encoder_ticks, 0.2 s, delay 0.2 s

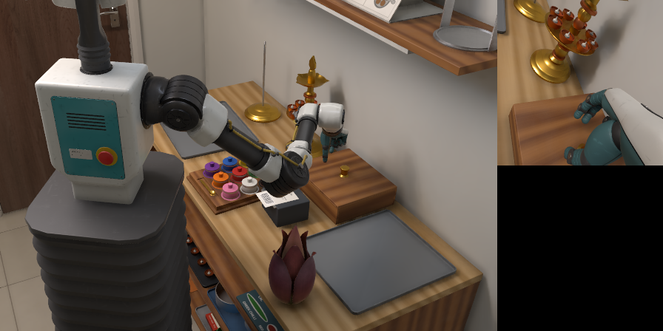R joints 13 44 81 40 -60 6, 492 -534 936, 0 0 -100, 98 -19 0, 44, tips 15 17 125, 24 76 125, 6 77 125, -10 40 66, -21 39 59. Torso joints 447. Base. Camera -1081 -462 1924, 83 10 -56, 13 -99 2
2199,2551,2974,2501,1362,2111,44,15,17,125,24,76,125,6,77,125,-10,40,66,-21,39,59,447,0,0,2048

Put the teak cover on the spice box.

2233,2555,2880,2433,1390,2206,44,15,17,125,24,77,125,6,77,125,-10,40,67,-21,40,59,447,0,0,2048
